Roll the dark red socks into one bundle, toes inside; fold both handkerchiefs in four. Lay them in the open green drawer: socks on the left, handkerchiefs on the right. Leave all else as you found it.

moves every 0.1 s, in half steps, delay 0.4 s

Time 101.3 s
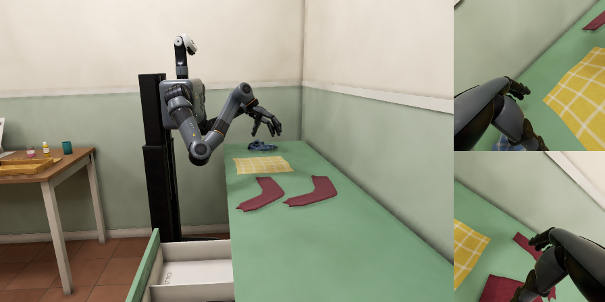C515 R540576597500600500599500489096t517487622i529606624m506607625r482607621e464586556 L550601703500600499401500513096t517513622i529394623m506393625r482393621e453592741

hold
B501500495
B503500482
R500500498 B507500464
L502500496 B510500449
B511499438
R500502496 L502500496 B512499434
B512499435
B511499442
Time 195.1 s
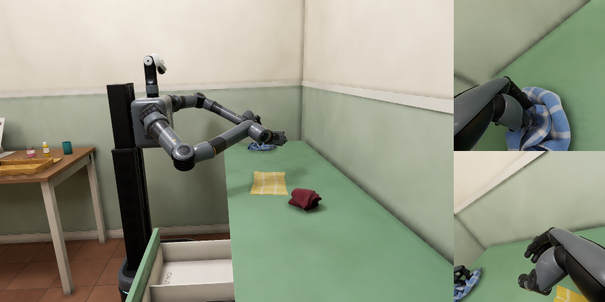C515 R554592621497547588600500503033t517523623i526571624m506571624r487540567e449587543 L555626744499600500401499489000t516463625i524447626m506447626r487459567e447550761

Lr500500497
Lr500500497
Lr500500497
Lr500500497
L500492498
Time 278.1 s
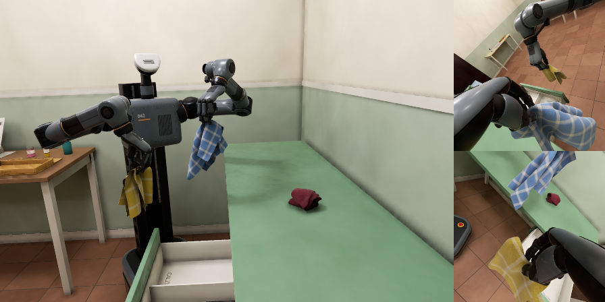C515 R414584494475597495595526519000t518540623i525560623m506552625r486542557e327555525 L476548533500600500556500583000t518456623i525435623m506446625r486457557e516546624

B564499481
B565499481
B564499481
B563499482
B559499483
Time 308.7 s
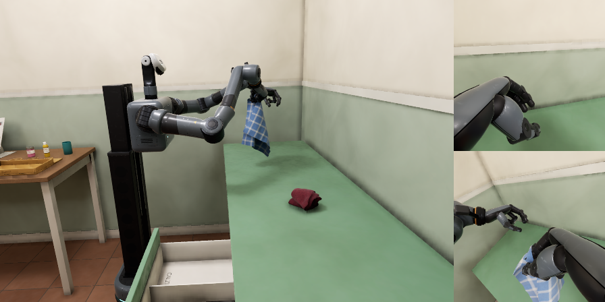C515 R530541649460567563591523533000t516541625i524553626m506547625r486543556e479561558 L562553686517578440401511488032t517478623i526429625m506429624r487460567e452557742

R502488506472484478500 L480550556487506507500
R500488506474484478500 L484542545488504505500
R498488504474486478500 L489532533492504505500
R500488504474486478500 L492520521494504502500
R500488506474484480500 L495510510
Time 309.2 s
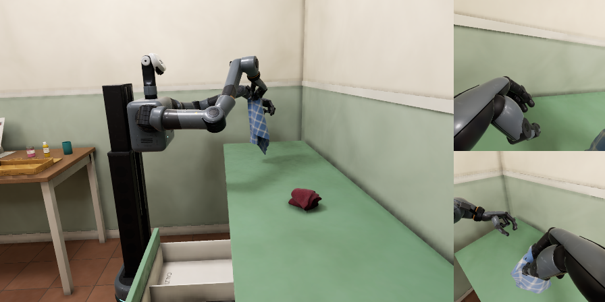C515 R531539650468586540590515541000t516541624i524553626m506547625r486543556e481550563 L556568704507569428400504493032t517478623i526429625m506429624r487460567e441563748

R500490506472484480500
R498492506472486478500
R498492506474486478500
R498492506474484478500
R500494506474484480500
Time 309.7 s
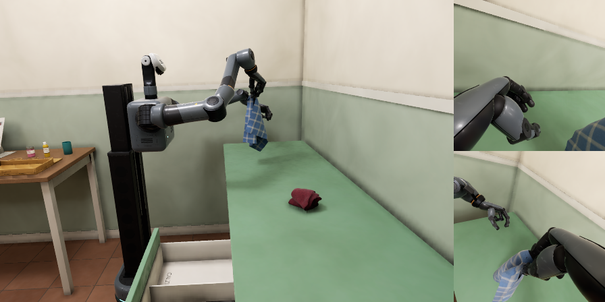C515 R532536651482598513585509551000t516541624i524553626m506547624r486543556e482540568 L553576712503564423400501497032t517478623i526429625m506429624r487460567e438567749

R500494506474484480500
R498494506472484478500
R498494506472484478500
R498496506474486478500
R498498506480484476500e498488496
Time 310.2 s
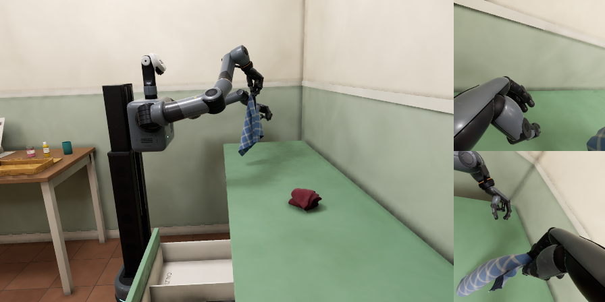C515 R533534651502599486579507561000t516541624i524553626m506547624r486543556e481533573 L553576712503564423400501497032t517478623i526429625m506429624r487460567e438566749

R500496504486480475500
R500496502488478473500
R500498502488478473500
R500498504490478473500
R502498506490478473500
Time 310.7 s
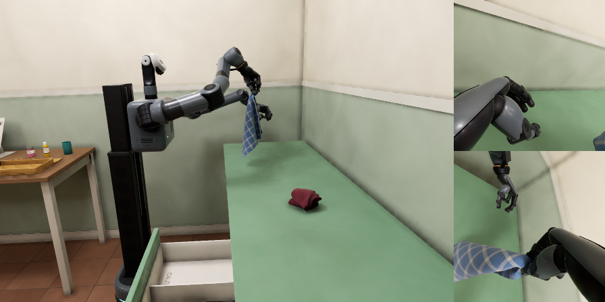C515 R534533653527590465570507571000t516541624i524553626m506547624r486543556e480528575 L553576712503564423400501497032t517478623i526429625m506429624r487460567e438566749

R502502506490478473500
R502502504490478473500
R500502504490476473500
R502502502490476473500
R502502504488478473500
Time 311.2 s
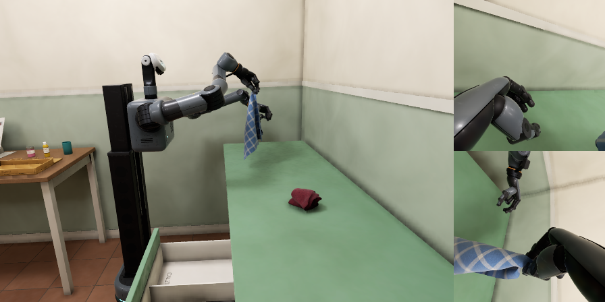C515 R535531654556575465554499584000t516541624i524553626m506547624r486543556e480530569 L553576712503564423400501497032t517478623i526429625m506429624r487460567e438566749

R502504504488478473500
R504502504490478471500e496512470
R504502502492478473500
R504502502498484476500
R504502502508492477500
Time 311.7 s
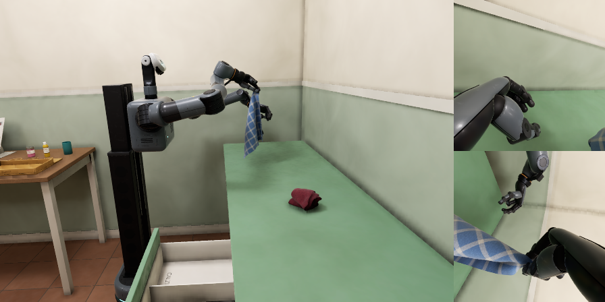C515 R536531655580554473533497594000t516541624i524553626m506547624r486543556e480533562 L553576711503564423400501497032t517478623i526429625m506429624r487460567e438566749

R502502500518500480500
R500502500529506486500
R500502500533508487500
R500502498535508487500
R500502498535510487500
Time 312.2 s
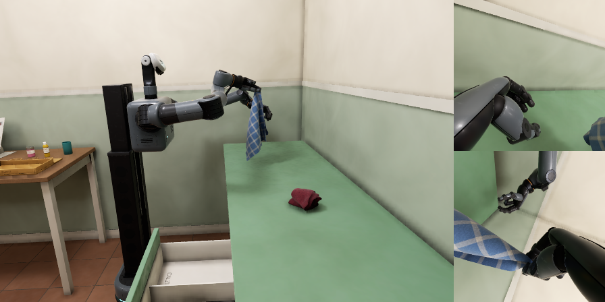C515 R538531657594531486517494598000t516541624i524553626m506547624r486543556e479539555 L553576711503564423400501497032t517478623i526429625m506429624r487460567e438566749

R502500498533510487500
R502500500527508488500e501530512
R500502500523506490500
R500502500517504493500
R500500498512504495500
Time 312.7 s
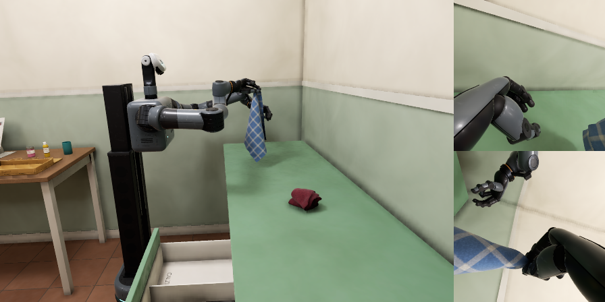C515 R537531657596523487521463591000t516541624i524553626m506546624r486543556e479552555 L553576712503564423400501497032t517478623i526429625m506429624r487460567e438566749

hold
hold
R500500500500500498500
hold
R500500500
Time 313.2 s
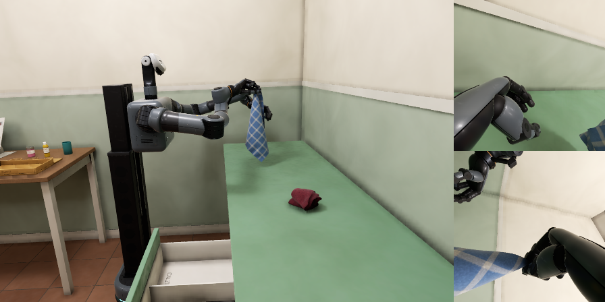C515 R538531657597518486522444580000t516541624i524553626m506546624r486543556e479559557 L553576712503564423400501497032t517478623i526429625m506429624r487460567e438567749

hold
L500500500
L504506500498500500500
L508518499494502498500e511528487
L510532499490504497500e514556475
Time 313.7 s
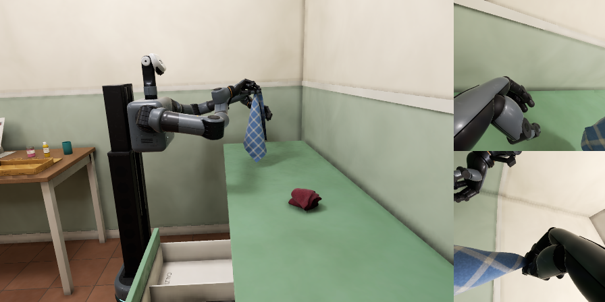C515 R538531657597518486521444580000t516541624i524553626m506546624r486543556e479559558 L553576712503564423400501497032t517478623i526429625m506429624r487460567e438567749

L510550501488502497500e513570467
L508566503484500497500e513578459
L504580506482500499500e508580451
L498584506482498501500e506576449
L494580502484498503500e500562454
